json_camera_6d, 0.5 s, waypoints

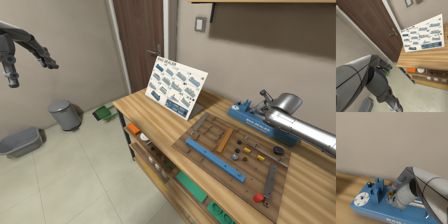R 496 -13 764, -30 38 88, 79 -42 44, 3, tips 16 37 134, 17 65 136, 7 48 68, -11 45 61. L -374 -112 372, 0 76 64, -6 64 -76, 104, tips 9 10 133, 25 -112 135, 6 -113 135, -11 -113 131. Base. Camera 570, 0 -76 -65
{"right": {"position": [0.496, -0.013, 0.764], "rotation": [-0.534, -0.827, 0.174, 0.792, -0.418, 0.444], "gripper": 0.003, "thumb": [0.016, 0.037, 0.134], "index": [0.017, 0.065, 0.136], "middle": [0.007, 0.048, 0.068], "ring": [-0.011, 0.045, 0.061]}, "left": {"position": [-0.374, -0.112, 0.372], "rotation": [0.998, 0.038, -0.045, -0.059, 0.643, -0.763], "gripper": 0.104, "thumb": [0.009, 0.010, 0.133], "index": [0.025, -0.112, 0.135], "middle": [0.006, -0.113, 0.135], "ring": [-0.011, -0.113, 0.131]}, "base": [0.000, 0.000, 0.000]}

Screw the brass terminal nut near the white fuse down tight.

{"right": {"position": [0.492, -0.014, 0.764], "rotation": [0.201, -0.936, 0.289, 0.965, 0.138, -0.223], "gripper": 0.000, "thumb": [0.017, 0.048, 0.131], "index": [0.019, 0.053, 0.132], "middle": [0.007, 0.048, 0.068], "ring": [-0.011, 0.046, 0.060]}, "left": {"position": [-0.375, -0.112, 0.374], "rotation": [0.998, 0.038, -0.046, -0.059, 0.644, -0.763], "gripper": 0.104, "thumb": [0.009, 0.010, 0.133], "index": [0.025, -0.112, 0.135], "middle": [0.006, -0.113, 0.135], "ring": [-0.011, -0.113, 0.131]}, "base": [0.000, 0.000, -0.001]}
